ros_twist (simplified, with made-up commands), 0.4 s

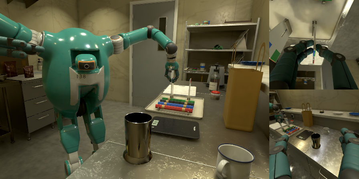R 505 -297 351, 39 91 -15, 92 -39 -1, 126, tips 0 -75 146, 12 74 147, -12 74 147. L 249 569 150, -19 34 -92, -87 -49 0, 0, tips 0 10 146, 12 -8 147, -12 -8 147. Base. Camera 1012 -350 350, -77 59 -23, 61 80 1

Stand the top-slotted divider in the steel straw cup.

right_twist: {linear: {x: 0.000, y: 0.000, z: 0.000}, angular: {x: 0.00, y: 0.00, z: 0.00}}
right_gripper: {position: 0.126}
right_thumb: {thumb_x: 0.000, thumb_y: 0.000, thumb_z: 0.000}
right_index: {index_x: 0.000, index_y: 0.000, index_z: 0.000}
right_middle: {middle_x: 0.000, middle_y: 0.000, middle_z: 0.000}
left_twist: {linear: {x: 0.000, y: 0.000, z: 0.022}, angular: {x: 0.00, y: 0.00, z: 0.00}}
left_gripper: {position: 0.000}
left_thumb: {thumb_x: 0.000, thumb_y: -0.016, thumb_z: -0.007}
left_index: {index_x: 0.000, index_y: 0.015, index_z: -0.007}
left_middle: {middle_x: 0.000, middle_y: 0.015, middle_z: -0.007}
cmd_vel: {linear: {x: 0.000, y: 0.000}, angular: {z: 0.000}}
